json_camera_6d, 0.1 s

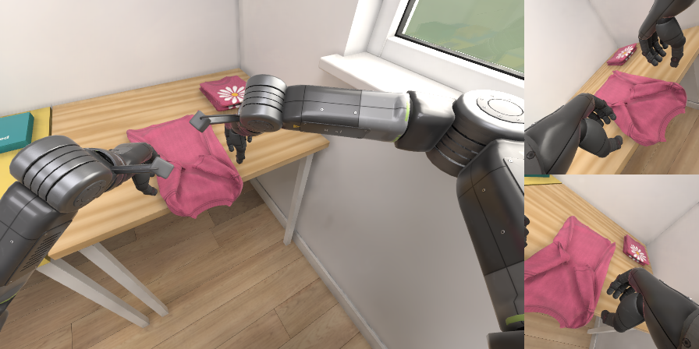R -64 -54 569, -8 66 75, -36 -72 59, 30, tips 14 24 124, 21 70 125, 4 70 125, -13 70 121, -28 72 109. L -233 14 494, -2 53 85, 9 84 -53, 31, tips 15 -24 124, 21 -70 125, 4 -70 125, -12 -70 121, -28 -72 110. Base. Camera 480, 3 -68 -73
{"right": {"position": [-0.064, -0.054, 0.569], "rotation": [-0.928, 0.227, -0.295, -0.364, -0.718, 0.594], "gripper": 0.030, "thumb": [0.014, 0.024, 0.124], "index": [0.021, 0.070, 0.125], "middle": [0.004, 0.070, 0.125], "ring": [-0.013, 0.070, 0.121], "little": [-0.028, 0.072, 0.109]}, "left": {"position": [-0.233, 0.014, 0.494], "rotation": [0.995, -0.067, 0.069, 0.093, 0.844, -0.529], "gripper": 0.031, "thumb": [0.015, -0.024, 0.124], "index": [0.021, -0.070, 0.125], "middle": [0.004, -0.070, 0.125], "ring": [-0.012, -0.070, 0.121], "little": [-0.028, -0.072, 0.110]}, "base": [0.000, 0.000, 0.000]}

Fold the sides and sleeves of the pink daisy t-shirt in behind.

{"right": {"position": [-0.071, -0.077, 0.574], "rotation": [-0.939, 0.221, -0.263, -0.339, -0.718, 0.608], "gripper": 0.031, "thumb": [0.015, 0.024, 0.124], "index": [0.021, 0.070, 0.125], "middle": [0.004, 0.070, 0.125], "ring": [-0.013, 0.070, 0.121], "little": [-0.028, 0.072, 0.109]}, "left": {"position": [-0.254, -0.002, 0.493], "rotation": [0.997, -0.035, 0.067, 0.066, 0.830, -0.553], "gripper": 0.031, "thumb": [0.015, -0.024, 0.124], "index": [0.021, -0.069, 0.125], "middle": [0.004, -0.070, 0.125], "ring": [-0.012, -0.070, 0.121], "little": [-0.027, -0.072, 0.110]}, "base": [0.000, 0.000, 0.000]}
